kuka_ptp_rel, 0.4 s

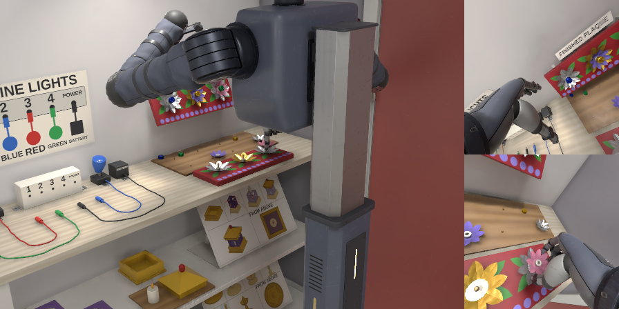R joints 13 59 -45 117 9 -79 102, 445 -346 60, 10 5 -99, 70 -72 3, 30, tips 15 15 125, 15 77 126, 6 44 70, -10 41 63, -21 40 56. L joints 68 8 -58 92 31 -101 59, 591 -17 314, 0 0 -100, -100 0 0, 96, tips 15 12 123, 21 -106 124, 4 -106 125, -13 -107 122, -28 -104 102. Torso joints 787. Base. Camera -789 971 683, 69 -64 -35, -69 -73 -2

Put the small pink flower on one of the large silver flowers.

R: PTP_REL {A1 0.59, A2 -0.11, A3 -1.84, A4 -1.18, A5 -0.68, A6 1.06, A7 1.11}
R: GRIP(26.5)
